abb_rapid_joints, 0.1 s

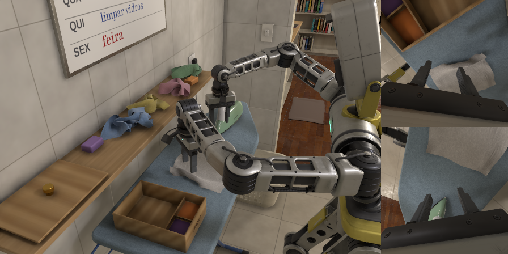R joints 116 32 -119 81 -66 80 -83, 516 -193 1011, 0 0 -100, 83 56 0, 56. L joints 91 24 -80 71 -92 100 -89, 537 129 1011, 0 0 -100, 69 -72 0, 56. Torso joints 405. Base. Camera 236 941 1653, 30 -81 -50, -94 -33 -2
T_ROB_R: MoveAbsJ [115.6,32.3,-119.0,81.1,-66.3,79.8,-83.1], vmax, fine, tool0;
T_ROB_R: g_MoveTo 55.5;
T_ROB_L: MoveAbsJ [91.0,23.8,-79.5,71.0,-92.4,100.5,-88.9], vmax, fine, tool0;
T_ROB_L: g_MoveTo 55.9;
Set_torso [405.5];
Set_base [0.0,0.0,0.0];

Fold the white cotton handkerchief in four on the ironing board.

T_ROB_R: MoveAbsJ [116.3,32.3,-119.8,82.4,-65.8,79.2,-73.5], vmax, fine, tool0;
T_ROB_L: MoveAbsJ [90.7,24.2,-79.4,71.4,-92.2,100.5,-86.9], vmax, fine, tool0;
